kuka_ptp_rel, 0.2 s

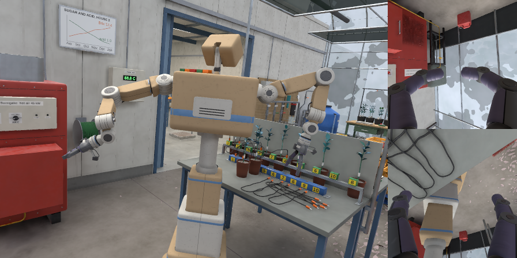R joints -9 118 -95 131 11 2 -103, -23 -457 212, -4 25 -97, -99 -14 0, 126, tips 0 -74 146, 0 74 147. L joints -48 67 -100 88 70 -73 78, -276 680 212, -18 84 -51, -98 -21 0, 25, tips 0 21 130, 0 -20 131. Torso joints 679. Base. Camera -1384 -45 625, 98 10 -18, 12 -99 9

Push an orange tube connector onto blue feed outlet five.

L: GRIP(24.6)
SET_base({forward 0.0, left -1.4, turn_left 3.64})
